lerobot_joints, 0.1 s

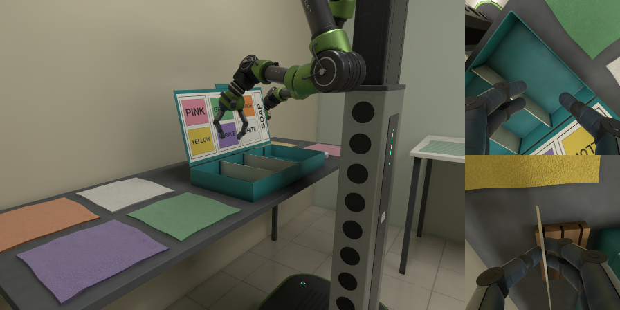R joints 27 17 65 37 -55 146, 580 -373 101, 0 31 -95, -100 2 0, 0, tips 0 -6 144, 12 7 146, -12 8 146. L joints -18 -35 134 -34 -75 -122, 296 215 211, 3 0 -100, 79 61 2, 40, tips 0 29 146, 12 -28 146, -12 -28 146. Torso joints 784. Base. Camera -388 1071 399, 60 -76 -23, -78 -62 0
{"right_j1.pos": 27.2, "right_j2.pos": 17.3, "right_j3.pos": 64.7, "right_j4.pos": 37.1, "right_j5.pos": -55.4, "right_j6.pos": 146.1, "right_grip.pos": 0, "right_thumb_x.pos": 0.0, "right_thumb_y.pos": -5.9, "right_thumb_z.pos": 144.4, "right_index_x.pos": 11.5, "right_index_y.pos": 7.4, "right_index_z.pos": 145.7, "right_middle_x.pos": -11.5, "right_middle_y.pos": 8.0, "right_middle_z.pos": 146.4, "left_j1.pos": -17.9, "left_j2.pos": -34.8, "left_j3.pos": 133.8, "left_j4.pos": -34.0, "left_j5.pos": -74.9, "left_j6.pos": -122.0, "left_grip.pos": 31, "left_thumb_x.pos": 0.0, "left_thumb_y.pos": 29.2, "left_thumb_z.pos": 145.5, "left_index_x.pos": 11.5, "left_index_y.pos": -27.6, "left_index_z.pos": 146.1, "left_middle_x.pos": -11.5, "left_middle_y.pos": -27.6, "left_middle_z.pos": 146.1, "t1.pos": 783.8, "forward.pos": 0.0, "left.pos": 0.0, "turn_left.pos": 0.0}

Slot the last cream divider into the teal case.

{"right_j1.pos": 30.1, "right_j2.pos": 19.2, "right_j3.pos": 67.9, "right_j4.pos": 36.4, "right_j5.pos": -62.3, "right_j6.pos": 146.7, "right_grip.pos": 0, "right_thumb_x.pos": 0.0, "right_thumb_y.pos": 21.8, "right_thumb_z.pos": 126.3, "right_index_x.pos": 11.5, "right_index_y.pos": -13.9, "right_index_z.pos": 134.3, "right_middle_x.pos": -11.5, "right_middle_y.pos": -15.7, "right_middle_z.pos": 133.7, "left_j1.pos": -17.9, "left_j2.pos": -34.8, "left_j3.pos": 133.8, "left_j4.pos": -34.0, "left_j5.pos": -74.9, "left_j6.pos": -122.0, "left_grip.pos": 32, "left_thumb_x.pos": 0.0, "left_thumb_y.pos": 29.6, "left_thumb_z.pos": 145.2, "left_index_x.pos": 11.5, "left_index_y.pos": -27.9, "left_index_z.pos": 146.2, "left_middle_x.pos": -11.5, "left_middle_y.pos": -27.9, "left_middle_z.pos": 146.2, "t1.pos": 783.8, "forward.pos": 0.1, "left.pos": 0.0, "turn_left.pos": 0.0}
